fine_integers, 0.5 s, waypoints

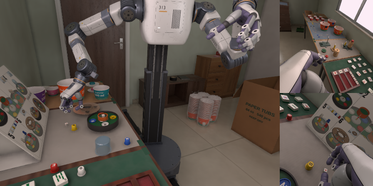R 371 -498 831, 13 6 -99, 60 -80 3, 10, tips 18 29 106, 18 65 107, 7 44 74, -10 40 66, -22 39 59. L 624 17 1184, 11 -73 -67, -98 -19 5, 96, tips 15 12 123, 21 -106 124, 4 -106 125, -13 -107 122, -28 -104 102. Base. Camera 1078 -285 1200, -92 13 -36, 13 99 3
37119,-49826,83088,-29522,-9958,-2225,1036,1796,2899,10646,1763,6500,10745,656,4369,7397,-1002,4017,6598,-2154,3943,5938,62448,1731,118415,19183,-15388,7948,9600,1502,1198,12309,2112,-10564,12424,399,-10617,12531,-1257,-10692,12153,-2815,-10436,10223,0,0,0

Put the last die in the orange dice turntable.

37130,-53820,79337,-28831,-12581,-38,1031,1789,2885,10647,1759,6493,10736,655,4358,7327,-1005,4028,6536,-2138,3950,5933,62465,1741,118384,19188,-15382,7938,9600,1502,1195,12310,2112,-10563,12425,399,-10616,12531,-1257,-10692,12153,-2816,-10435,10223,-12,-5,2
